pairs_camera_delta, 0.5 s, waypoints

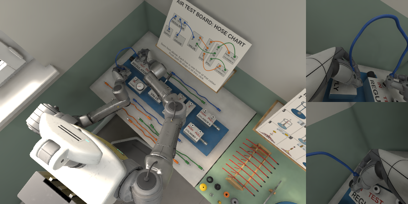R -104 -295 1389, -80 -5 60, 31 -89 34, 0, tips 18 39 121, 19 61 123, 7 49 68, -11 47 60. L -176 -223 1396, 49 -51 71, 84 49 -24, 0, tips 19 -45 121, 21 -55 122, 7 -49 67, -11 -47 60. Base. Camera 2036, -7 -31 -95

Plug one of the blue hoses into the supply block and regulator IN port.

R: position x=+4 y=+2 z=+1 rotation rx=-2.4 ry=+7.2 rz=-2.8 thumb thumb_x=-1 thumb_y=+26 thumb_z=-14 index index_x=+5 index_y=-23 index_z=-14 middle middle_x=+0 middle_y=-1 middle_z=+1 ring ring_x=+0 ring_y=+0 ring_z=+0 | L: position x=+0 y=+0 z=-1 grip=+1 thumb thumb_x=+3 thumb_y=-22 thumb_z=-11 index index_x=+3 index_y=+20 index_z=-14 middle middle_x=+0 middle_y=+0 middle_z=+1 ring ring_x=+0 ring_y=+1 ring_z=+0 | base forward=+0 left=+0 turn_left=+0.0
